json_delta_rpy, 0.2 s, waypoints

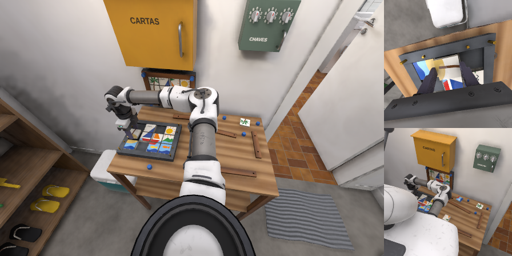R 711 310 53, 0 0 -100, 99 -12 0, 53. Base. Camera 248 1 630, 65 1 -76, 2 -100 0

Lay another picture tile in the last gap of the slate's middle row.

{"arm": {"position": {"x": 0.1, "y": -0.7, "z": -0.8}, "rotation": {"roll": -0.1, "pitch": 0.0, "yaw": -0.1}, "grip": 0.39}}
